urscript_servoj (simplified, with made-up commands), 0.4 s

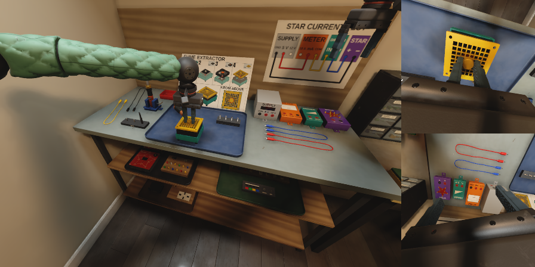R joints -14 122 23 96 121 -92 17, 672 -586 1146, 0 0 -100, 0 100 0, 110. L joints 109 26 -105 106 104 -78 55, 707 -25 892, 0 0 -100, 37 93 0, 23. Torso joints 489. Camera 147 -13 1261, 78 -8 -62, -11 -99 0
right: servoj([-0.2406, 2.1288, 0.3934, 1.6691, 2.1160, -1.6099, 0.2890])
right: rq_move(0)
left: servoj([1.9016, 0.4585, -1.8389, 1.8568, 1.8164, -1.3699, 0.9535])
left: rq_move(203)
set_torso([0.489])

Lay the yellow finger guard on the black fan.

left: servoj([1.8855, 0.4570, -1.8454, 1.8549, 1.7995, -1.3600, 0.9541])
left: rq_move(216)
